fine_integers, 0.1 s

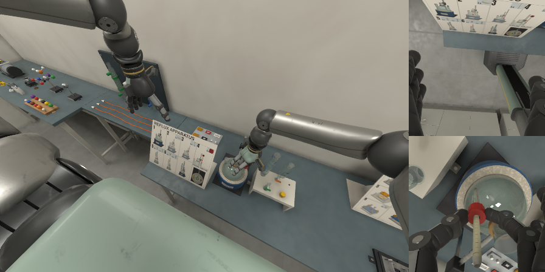R 514 -16 196, -3 0 -100, -69 72 2, 15, tips 0 -18 144, 23 77 145, 0 15 146, -23 77 145. L 399 394 488, 0 0 -100, 0 -100 0, 126, tips 0 76 145, 23 -74 147, 0 -74 147, -23 -74 147. Base. Camera 125 36 830, 57 27 -77, 43 -90 0
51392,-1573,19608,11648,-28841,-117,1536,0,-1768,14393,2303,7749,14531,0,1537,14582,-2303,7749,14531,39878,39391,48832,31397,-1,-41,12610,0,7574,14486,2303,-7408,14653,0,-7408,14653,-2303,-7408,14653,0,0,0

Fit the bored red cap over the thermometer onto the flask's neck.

51337,-1771,19527,9892,-29579,-9,160,0,-1668,14392,2303,7739,14539,0,1237,14582,-2303,7738,14539,39865,39404,48832,31392,-2,-40,12610,0,7574,14486,2303,-7410,14652,0,-7410,14652,-2303,-7410,14652,-5,10,4
